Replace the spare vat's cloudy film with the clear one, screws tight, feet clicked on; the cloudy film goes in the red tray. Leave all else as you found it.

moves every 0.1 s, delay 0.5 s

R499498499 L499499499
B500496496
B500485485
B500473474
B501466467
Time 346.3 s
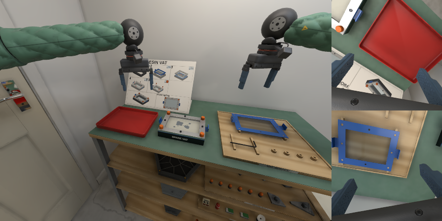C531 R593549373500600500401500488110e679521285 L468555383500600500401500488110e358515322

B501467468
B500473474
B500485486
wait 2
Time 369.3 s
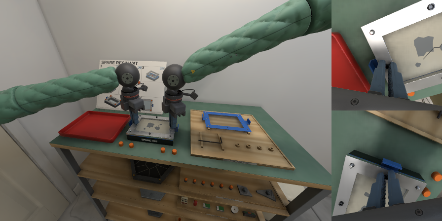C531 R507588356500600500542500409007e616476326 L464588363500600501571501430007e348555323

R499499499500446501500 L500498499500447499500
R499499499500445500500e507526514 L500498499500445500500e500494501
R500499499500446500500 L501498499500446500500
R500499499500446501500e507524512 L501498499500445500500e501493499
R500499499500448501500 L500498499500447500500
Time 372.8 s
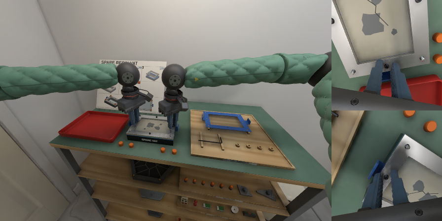C531 R507587356500600500407500462016e632521345 L465587363500600500426500432015e347534318

R500499499501552500500 L500499499500553500500
R500498499500554500500e495487497 L500499498500554501500e502511504
R500498499500554500500 L501499499500554500500
R500498499500553500500e494487498 L500499499500553500500e501510503
R500499499500554500500 L499499499500554500500
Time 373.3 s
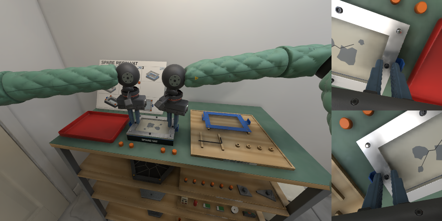C531 R507588356500600500419500559016e631514342 L465587363500600500404500527015e347540319

R500499499500553500500e493485496 L500498499500553500500
R500499499500554500500 L500500499500554501500
R500498499501555500500 L500499499501555500500e502511503
R500499499500554500500 L500498499501554500500
R500498499500554499500e490483496 L500498499500553500500e502509503
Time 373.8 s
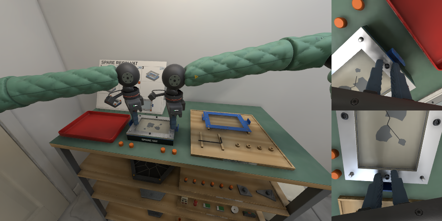C531 R507588356500600500508500600016e629505339 L465588363500600500473500596015e347545320

R500498499500553499500 L501499499500553500500
R500499499500553500500e488482495 L500499499500554500500e502510503
R500499499500553500500 L500499499500553501500
R500498499501554500500e486479493 L500499499500553500500
R500499499500554500500 L500499499500554500500
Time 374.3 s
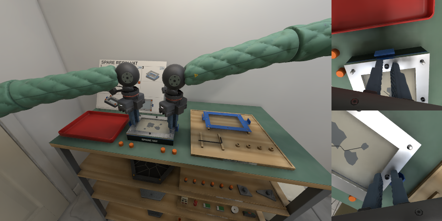C531 R507588356500600500589501545016e626495335 L464587363500600501568500573015e347549322

R500498499500553500500 L500499499501553500500e502507502
R500498499500549499484 L500499499501549500485
R500498499500531499500 L500498499500532500500
R500499499500511500500
hold
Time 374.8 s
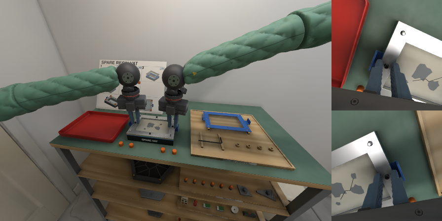C531 R507588356500600500585500447016e621483330 L465588363500600500598500480015e348554323

L501499499500500500500
hold
hold
hold
R501499499500478500500e503512509 L500499499500477500500
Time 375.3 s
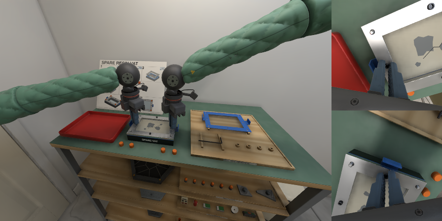C531 R507588356500600500542500409007e617477327 L465588363500600500571500430007e348555323

R501499499500455500500 L500499499500455500500
R501499499500447500500 L501499499500448500500e501494500
R500499500500446500500e510527516 L500499499500446500500
R500499499500446501500 L500499499500446500500
R499499499500446501500e508525514 L500499499500446500500
R499499499500447501500 L500499499500447500500
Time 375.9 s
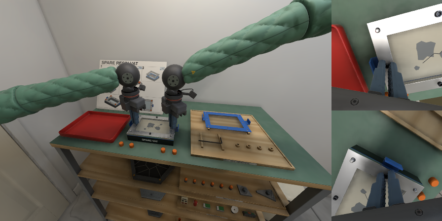C531 R507588356500600500569500428007e620481329 L465588363500600500590500456007e348555323

R499499499500446501500e505524512 L500499499500445500500
R499499499500446501500 L500499499500446500500e501494500
R499499499500445501500 L500499499500446500500
R498499499500446501500e504524512 L500499499500446500500
R498499499500447501500 L500499499500446500500e501494500
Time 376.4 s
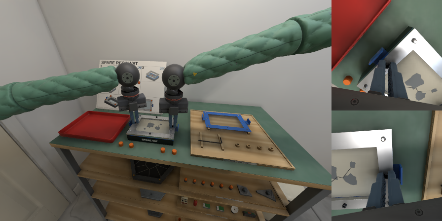C531 R507588356500600500598500521007e625494335 L464588363500600500585500553007e347550322

R498499498500446501500 L500499499500446500500
R498499498500446501500e502520509 L500499499500446500500e501494500
R498499498500447501500 L500499499500447500500
R498499498500445501500e501519509 L500499499500446500500e501494500
R498499499499445500500 L500499499500446499500
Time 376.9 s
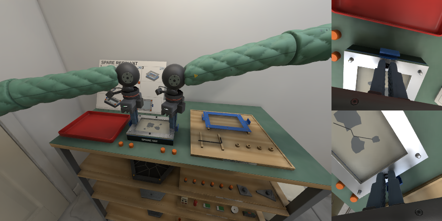C531 R507587356501600500534500594007e628504339 L464587363500600500498500600007e347546321

R499499499499446500500e500518508 L501499498500446499500e501493499
R499499499500446501500 L501499498500446500500
R499499498500447501500e501517507 L501499498500447500500
R499499498500446500500 L501499499500446500500
R499499498500445500500e499516507 L501499498500445499500
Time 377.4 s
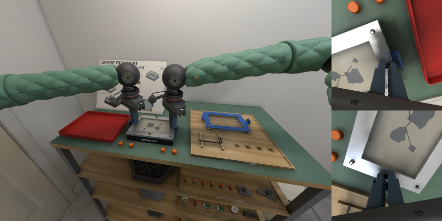C531 R507588356500600500437500578007e630513342 L464588363500600500414500551007e347541320

R499499498499446500500 L501499499500446499500e501493499
R500499498499447500500 L501499499500447500500
R500499499500447500500e500516506 L501499499500447500500
R500499499500447500510 L501499499501447500510
R500499499500461500509e500510504 L501499499501462500508
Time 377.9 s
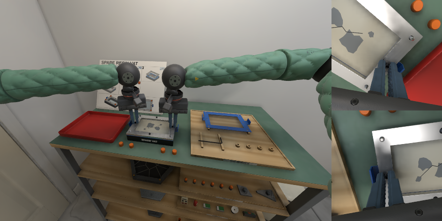C531 R507587356500600500401500487007e632520345 L464587363500600500412500453007e347536318

R500499499500484500500 L501499499500485500500
hold
R500499499500501500500
R500499499500518500500 L499498499500517499500e500504501
R500499499500540500500 L499498499500540500500
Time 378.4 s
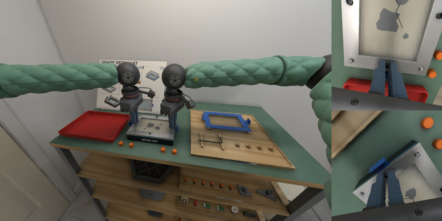C531 R507587356500600500451500413016e632527346 L465587363500600500484500401015e347530317

R499498499500552500500e497492499 L500499499501552500500
R500498499500553500500 L500500499500553500500
R500498499500553500500e497490498 L500498499500553500500e501513505
R500499499500554500500 L500499499500554500500
R500499499500554500500e496489498 L500499499500554500500e501512504
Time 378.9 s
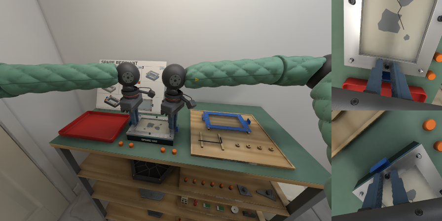C531 R507587356500600500430500429016e632525346 L465587363500600500459500409015e347531318

R500499499500554500500 L500500499500554500500
R500498499500555500500e495488498 L500498499500555500500
R500499499500555500500 L500498499500555500500
R500498498500553499500e495488498 L500499499500553500500e502511504
R500499499500554499500 L500500499500554500500
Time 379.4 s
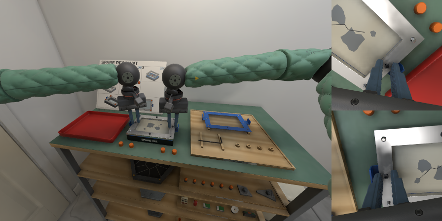C531 R507588356500600500402500522016e631518344 L465587363500600500401500486015e347537319

R500498499501554500500e494486497 L500498499501554500500
R500498499501554500500 L500499499501554500500
R500498499500553500500e494487497 L500499498500553501500e502509504
R500499499500554500500 L500500499500554501500
R500499499500554500500e492485496 L500498499500554500500
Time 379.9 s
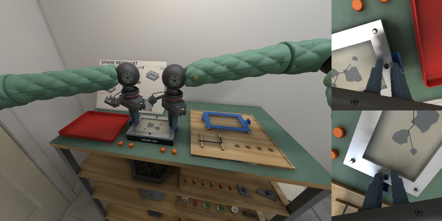C531 R507587356500600499468501595016e630510341 L465587363500600500437500578015e347543320

R500499499500553500500 L500499499500553500500
R500498499500553500500e491484496 L500499499500553500500e502509503
R500499499500552499500 L500499499500553500500
R500498499501554499500e489482495 L500498499500554500500
R500499499501554500500 L500499499500553500500e502511503
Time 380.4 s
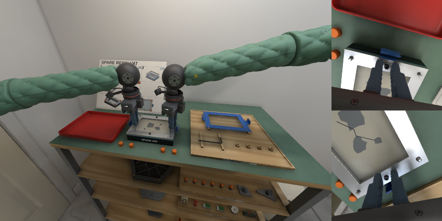C531 R507588356500600500565500576016e628501338 L465588363500600500534500594015e347548321

R500498499500553500500 L500499499501553500500
R500498499500554500500e486480494 L500499499501554500500e501509502
R500499499500554500500 L500499499500554500500
R500499499500553500500e483478492 L500498499500554500500
R500499499500542500484 L500499499500542500485
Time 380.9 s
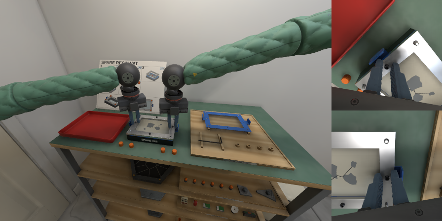C531 R507588356500600500599500486016e624490333 L465588363500600500598500521015e348552322

R500498499500519500500 L500499499500519500500
R500498499500505500500
hold
hold
hold
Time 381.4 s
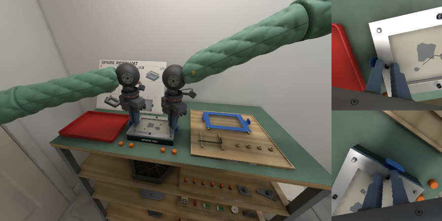C531 R507588356500600500546500411016e618478327 L465588363500600500574500433015e348556323

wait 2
R501499499500478500500 L501499499500478500500e502497501
R501499499500455500500 L501499499500455500500
R500499499500447500500 L501499499500447500500
R500499499500446500500e509526516 L501499499500447500500e500495500
R500499499500446500500 L500499499500447500500
R500499499500446501500e508525513 L500499499501446500500
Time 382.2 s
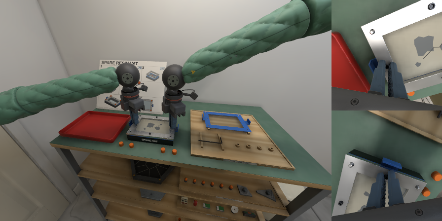C531 R507588356500600500546500411007e618479328 L465588363500600500574500433007e348555323

R499499499500447501500 L500499499500447500500
R499499499500447500500 L500499499500447500500e501494500
R499499499500446500500 L500499499500446500500
R499499499500446501500e504523511 L500499499500446500500
R499499499500446501500 L500499499500446500500
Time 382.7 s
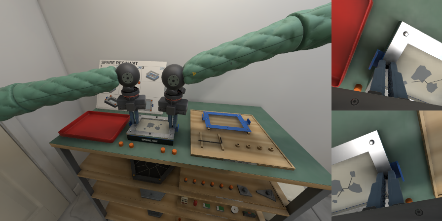C531 R507588356501600500600499492007e624492334 L465588363500600500596500527007e347551322

R499499499500446501500e503521510 L500499499500446500500e501493500
R499499499499446501500 L500499499500446500500
R499499499499447500500e502520509 L500499499500447500500
R499499499500447500500 L500499499500447500500e501494500
R499499499500446501500 L500499498500446500500
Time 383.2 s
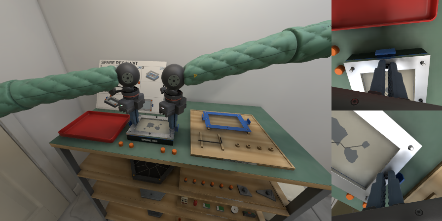C531 R507587356501600500560499580007e628503339 L465588363500600500529500596007e347547321

R499499498500446501500e501519508 L500499498500446500500
R499499498500446500500 L500499498500446500500e500494499
R499499498500447500500 L500499498500447499500
R499499498499446500500e500518508 L500499498500447499500e502493499
R499499499499446500500 L500499498500446500500
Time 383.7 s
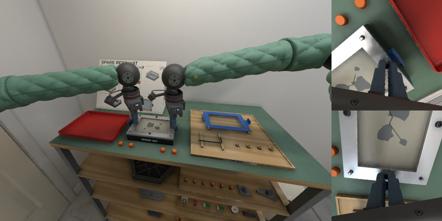C531 R507588356501600500464500593007e630512342 L465588363500600500433500575007e347542320

R499499499499447500500e500516507 L501499498500447500500
R499499499500446500500 L501499499500447500500
R500499499500446500500e500516506 L501499499500446500500e502492500
R500499499500447501500 L501499499500447499500
R500499499500447500510e499516506 L501499499500447499510
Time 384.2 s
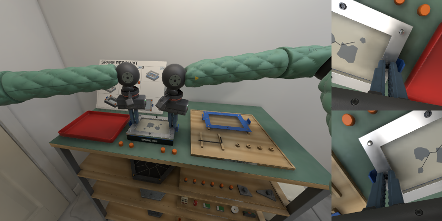C531 R507587356500600500401500517007e631520344 L464588363500600500402500482007e347537319

R500499499500463500509 L501499499500462500509
R500499499500485500500 L501499499500484500500
R500499499
L500498499501501500500
R499498498500517500500e499496500 L499498499501517500500
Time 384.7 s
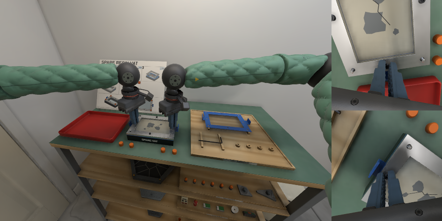C531 R507587356500600500434500425007e632527347 L464587363500600500464500407007e347531317

R500499498500540500500 L500498499500540500500e501510504
R500499499500551500500 L500499499500552500500
R500499499500554500500e497491499 L500499499500555500500e501513505
R499498499500553500500 L500499499500553500500
R500498499500554500500e496489498 L500499499500554500500
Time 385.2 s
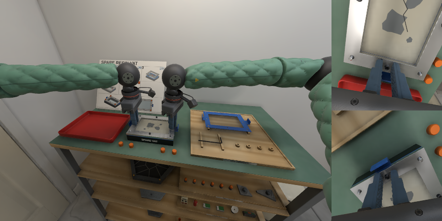C531 R507587356500600500450500413016e632526346 L465588363500600501483501401016e347531317

R500499499500554500500 L500499499500554500500
R500499499500554500500e496489498 L500498499500554500500e502511504
R500498499500553500500 L500498499500553500500
R500498499501554500500e496488498 L500499499500553501500
R500499499501553500500 L500500499500553501500
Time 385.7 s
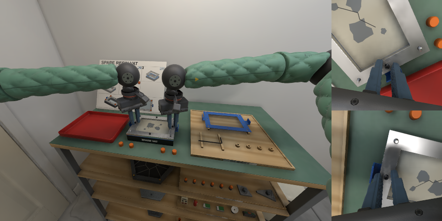C531 R507588356500600500400500492016e631520344 L465588363500600500409500458016e347537319

R500499499500554500500e495488497 L500498499500554500500e500511504
R500499499500555500500 L500499499500554500500
R500498499500553500500e494487497 L500499499500553500500e501511503
R500499499500553500500 L500499499500554500500
R500498499500553500500e493486497 L500498499500553500500
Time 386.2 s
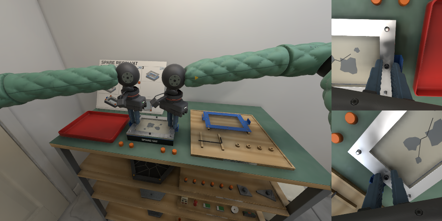C531 R507588356500600500440500580016e630512342 L465588363500600500416500555016e347542320

R500499499500555500500 L500499499500554500500
R500498499501554500500e492485496 L500499499501554500500e501509502
R500499499501553499500 L500499499500554500500
R500498498500553499500e489483496 L500498498500554500500
R500498499500554500500 L500499499500554500500
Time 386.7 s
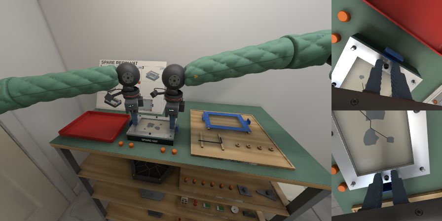C531 R507588356500600500538500593016e628503339 L465588363500600500503500600016e347547321

R500498499500555500500e490482494 L500499499500554500500e502509502
R500499499500554500500 L500499499500554500500
R500499499501553500500e487480494 L500499499500553500500
R500499499501553500500 L500499499500553500500
R500498499500554500500e484478492 L500499499501554500500e501509502
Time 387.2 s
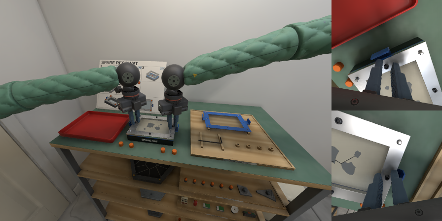C531 R507588356500600500599500517016e625493335 L465588363500600500587500550016e348551322

R500498499500542500484 L500499499500542500484
R500498499500520500500 L500498499500520500500
hold
R501499500500500500500 L501499500500500500500
hold
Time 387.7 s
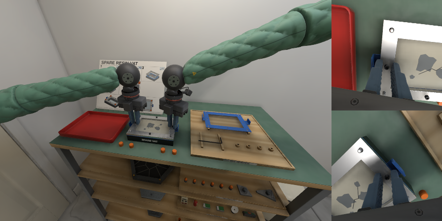C531 R507588356500600500566500425016e619481329 L465588363500600500588500452016e348555323

hold
hold
hold
R500499499500478500500 L500499499500478500500
R500499499500455500500 L500499499501455500500e499496499
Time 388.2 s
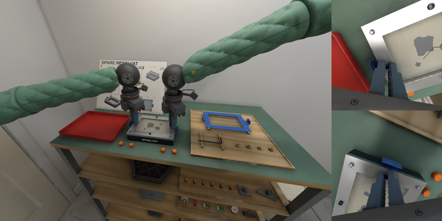C531 R507588356500600500542500409007e618478327 L465588363500600500571500430007e348556323

R501499499500447500500 L501499499501447500500
R500499499500446500500e509526515 L501499499500446500500
R500499499500447500500 L500499499500447500500
R500499499500446501500e507525513 L500499499500446500500e500494499
R499499499500445501500 L500499499500446500500
R499499499500446500500e505524513 L500499499500447500500
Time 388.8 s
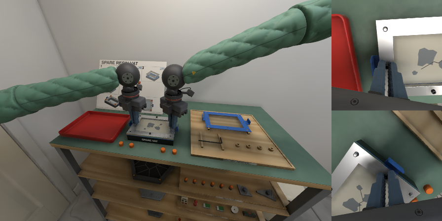C531 R507588356500600500583500444007e622486331 L465588363500600500597500476007e348554323

R499499499500446500500 L500499499500445500500
R499499499499446501500e504522511 L500499499500445500500e501493500
R499499499499447501500 L500499499500447500500
R499499499500447501500e503521510 L500499499500447500500
R498499499500447501500 L500499499500447500500
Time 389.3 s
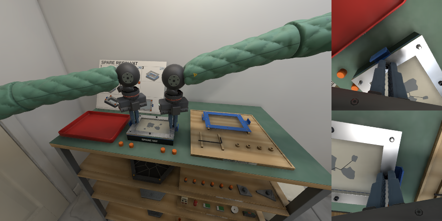C531 R507587356501600500592499540007e626497336 L464587363500600500572500569007e347550322

R498499498500446501500e502520509 L500499499500447500500e501494500
R498499498500445501500 L500499499500446500500
R498499498500446500500e502518508 L500499498500446500500
R499499499499446500500 L500499498500445500500
R499499499499446500500e501518508 L500499498500446500500e501492499
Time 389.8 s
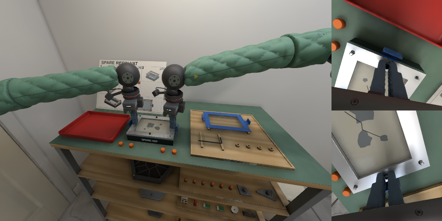C531 R507588356501600500514500599007e629507340 L464588363500600500478500598007e347546321

R499499499500447501500 L501499498500447500500
R499499498500447501500e499518507 L501499498500447500500
R499499498500446500500 L501499499500447500500
R499499498500445500500e499516506 L501499499500446500500e500493500
R499499498499447500500 L501499499500446500500
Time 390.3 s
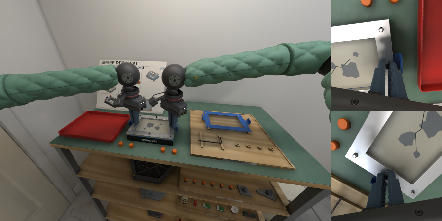C531 R507587356501600500422500563007e631515343 L464587363500600500405500532007e347540319

R500499498499446500500e499515506 L501499499501445500500
R500499499499447500500 L501499499501447500500
R500499499500447500510e499515506 L501499499501447499510e501492499
R500499499500462500509 L501499499500462499509
R500499499500484500500 L500499499500484500500
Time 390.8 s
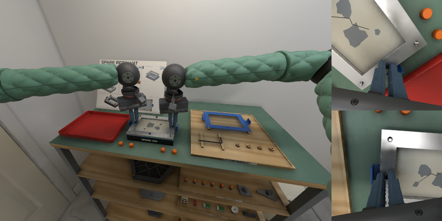C531 R507587356500600501406500467007e632523345 L464587363500600500423500436007e347534319

hold
L500498499500501500500
R500499499500517500500 L500498499500518500500
R500499499500540500500e498493499 L500498499500540500500e501511504
R500498499500552500500 L500499499500552500500
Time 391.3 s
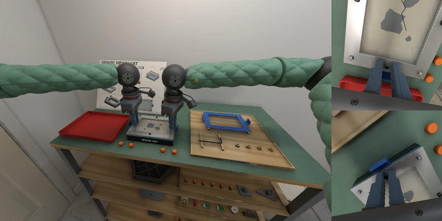C531 R507588356500600500453500412016e632528347 L465588363500600500487500401016e347531317

R499498499500555500500e497489498 L500499499500555500500e500513504
R500499499500555500500 L500499499500554500500
R500498499501553500500e497489498 L500499499500553500500
R500498499501554500500 L500499499500554500500
R500499499500553500500e496490499 L500499499500553500500e501512504
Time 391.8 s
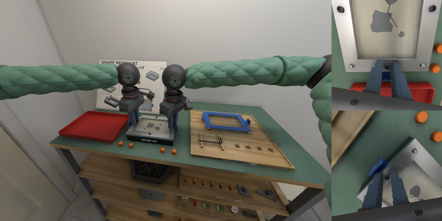C531 R507587356500600500417500444016e632525346 L465587363500600500442500419016e347533318

R500499499500553500500 L500499499500553500500
R500499499500553500500e496489498 L500498499500553500500
R500499499500554500500 L500499499500554500500e501510503
R500498499500554500500 L500498499500554500500
R500498498500553500500e494489498 L500499498500553500500
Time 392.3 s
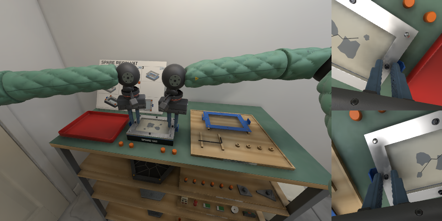C531 R507588356500600500410500543016e631517344 L465588363500600500400500508016e347539319

R500499499500554500500 L500500499500554500500
R500499499501553500500e494486497 L500499499500553500500e502511504
R500498499501554500500 L500499499500554500500
R500498499500554500500e492485496 L500498499501554500500
R500499499500554500500 L500499499501554500500
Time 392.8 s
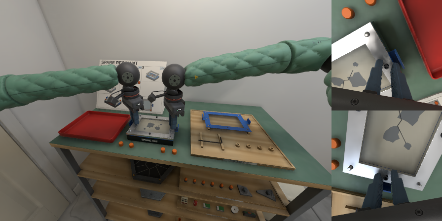C531 R507587356500600500489500599016e630509341 L465588363500600500455500589016e347544320

R500498499500553500500e491484496 L500499499500553500500e502508503
R500498499500554500500 L500499499500554500500
R500499499500553499500 L500498499500553500500
R500499499500553499500e488483495 L500499499500554500500e502510503
R500498499501553500500 L500499499500553500500
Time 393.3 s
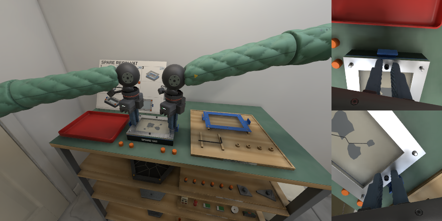C531 R507587356500600500578500563016e628500337 L465587363500600500551500586016e347549321

R500498498501553500500e487480493 L500498499501553500500
R500498499500553500500 L500499499501553500500
R500499499500554500500e484479493 L500499499500554500500e502509502
R500499499500542500484 L500499499500542500484
R500498499500521500500 L500499499500520500500
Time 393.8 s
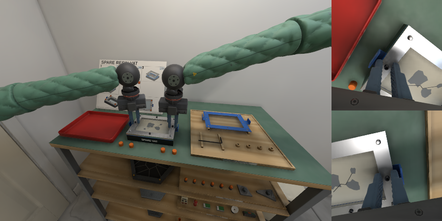C531 R507587356500600500594500465016e623489332 L465587363500600500600500500016e348552322

L500499499500505500500
hold
hold
hold
hold
